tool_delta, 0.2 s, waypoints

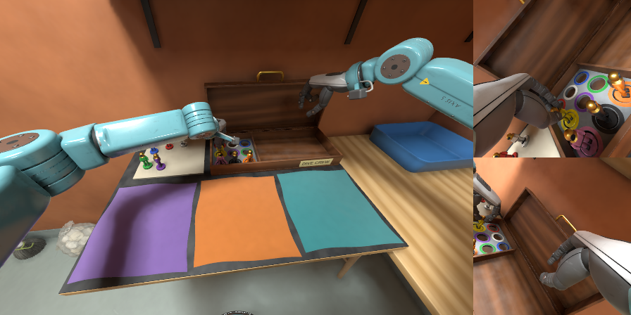R 218 227 470, -16 95 25, -52 -30 80, 11, tips 15 28 124, 16 65 125, 7 44 74. L -60 357 457, -2 98 19, -13 19 -97, 7, tips 14 -36 124, 22 -57 125, 4 -59 125. Base. Head -3 43. Camera 426, 0 68 73, 100 0 0

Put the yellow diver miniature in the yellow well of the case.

R500500500500500500501t500500500i500500500m500500499 L500500500500500500499t499501500 B500500500 E500499
